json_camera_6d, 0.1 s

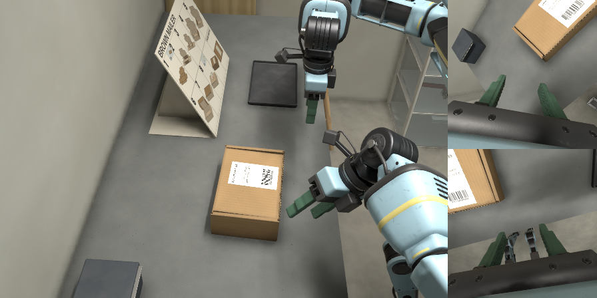R 212 -96 1205, 0 74 67, 13 -66 74, 60. L 158 120 952, -57 55 61, 77 11 62, 60. Base. Camera 901, 1 -74 -67
{"right": {"position": [0.212, -0.096, 1.205], "rotation": [-0.991, -0.092, 0.098, 0.135, -0.661, 0.738], "gripper": 0.060}, "left": {"position": [0.158, 0.120, 0.952], "rotation": [-0.276, -0.830, 0.485, 0.773, 0.108, 0.625], "gripper": 0.060}, "base": [0.000, 0.000, 0.000]}

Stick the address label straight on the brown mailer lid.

{"right": {"position": [0.212, -0.097, 1.205], "rotation": [-0.991, -0.090, 0.100, 0.134, -0.664, 0.736], "gripper": 0.060}, "left": {"position": [0.157, 0.120, 0.953], "rotation": [-0.284, -0.826, 0.486, 0.773, 0.103, 0.626], "gripper": 0.060}, "base": [0.000, 0.000, 0.000]}
